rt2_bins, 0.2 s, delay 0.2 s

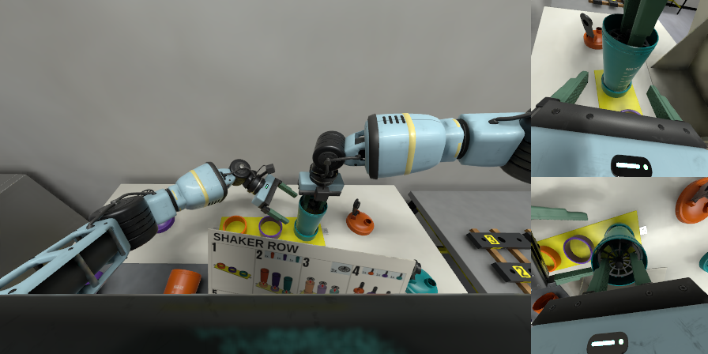R 429 -149 163, 0 0 -100, -5 -100 0, 36. L 455 -82 116, -31 -82 -48, -94 35 -1, 104. Base. Camera 101 0 616, 71 0 -71, 0 -100 0

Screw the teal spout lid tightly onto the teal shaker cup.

0 128 128 144 128 128 128 171 128 128 128 128 128 128 14 128 128 128
